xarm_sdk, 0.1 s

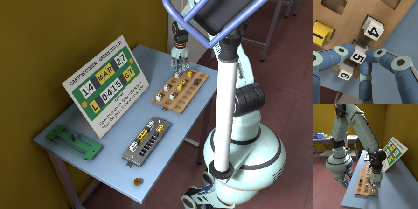R 453 -217 38, -1 0 -100, 98 21 -1, 11, tips 0 -26 147, 6 3 146, -6 3 146. Base. Camera -329 809 1049, 48 -52 -71, -74 -68 0
arm.set_servo_cartesian([452.8, -217.3, 37.8, -179.7, -0.1, 102.0])
arm.set_gripper_position(64)
arm.move_thumb(0.0, -25.8, 146.7)
arm.move_index(6.0, 3.4, 146.0)
arm.move_middle(-6.4, 3.4, 145.9)
base.move(0.0, 0.0, 0.0)

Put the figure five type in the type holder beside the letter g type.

arm.set_servo_cartesian([452.8, -217.3, 45.8, -179.7, -0.1, 102.0])
arm.set_gripper_position(0)
arm.move_thumb(0.0, -14.9, 141.8)
arm.move_index(-1.9, -4.3, 139.8)
arm.move_middle(3.1, -4.3, 139.3)
